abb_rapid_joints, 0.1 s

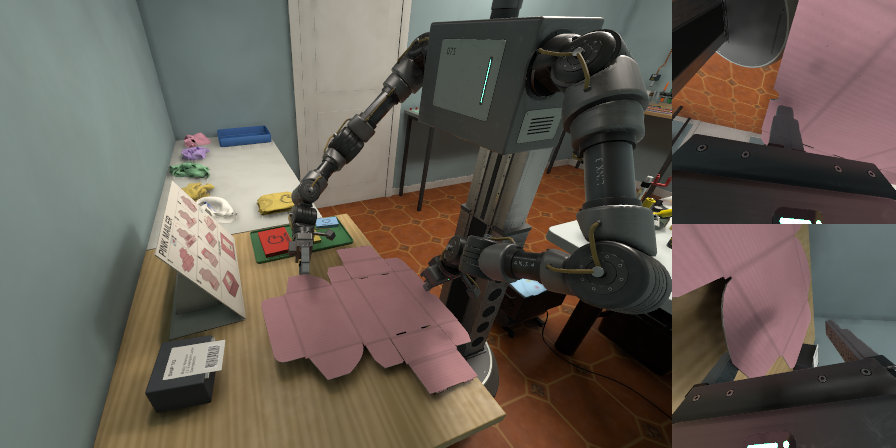R joints 42 9 -66 45 -31 19 107, 588 36 79, 25 86 -44, 1 45 89, 110. L joints 29 44 -95 114 -24 -39 36, 235 140 24, 5 -43 -90, 99 11 0, 0. Torso joints 904. Base. Camera 729 685 667, -29 -80 -53, -94 35 0
T_ROB_R: MoveAbsJ [41.8,9.3,-65.6,45.4,-30.7,18.6,107.0], vmax, fine, tool0;
T_ROB_R: g_MoveTo 110.0;
T_ROB_L: MoveAbsJ [28.9,44.2,-94.6,114.3,-24.2,-38.9,35.9], vmax, fine, tool0;
T_ROB_L: g_MoveTo 0.0;
Set_torso [904.4];
Set_base [0.0,0.0,0.0];

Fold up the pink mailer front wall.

T_ROB_R: MoveAbsJ [41.7,9.4,-65.5,45.8,-30.7,18.3,107.1], vmax, fine, tool0;
T_ROB_L: MoveAbsJ [22.1,47.7,-91.4,118.6,-10.6,-43.9,36.0], vmax, fine, tool0;
Set_base [-0.1,0.0,0.0];
